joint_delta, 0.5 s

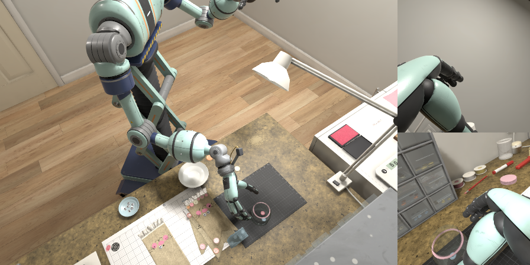R joints 6 13 6 89 144 59 -57, 573 -485 91, 76 -14 -64, -16 -99 2, 88, tips 15 -4 124, 21 99 125, 4 99 125, -12 99 122. L joints 32 29 -20 126 58 -30 70, 510 44 556, 6 -100 5, -92 -8 -39, 96, tips 15 12 123, 21 -106 124, 4 -106 125, -13 -107 122. Torso joints 486. Camera 556 -892 1044, -20 58 -79, 97 21 -9

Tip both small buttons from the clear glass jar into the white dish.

R570495485351454435560501t500500500i500500500m500500500r500500500 L500500500501500500500500
